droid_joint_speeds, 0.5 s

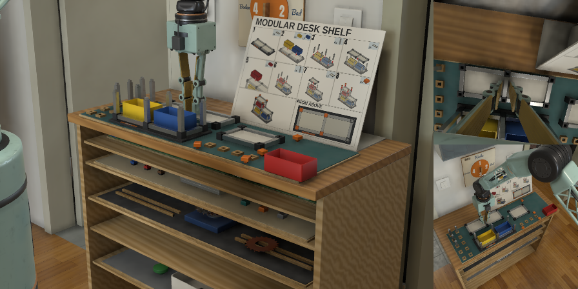R joints -18 54 87 0 39 17, 871 272 41, 0 0 -100, 1 -100 0, 22. Torso joints 162. Camera -450 -1080 558, 69 65 -32, 69 -73 -1

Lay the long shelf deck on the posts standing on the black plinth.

[0.00, 0.00, 0.00, 0.00, 0.00, 0.00, 0.99, 0.000]
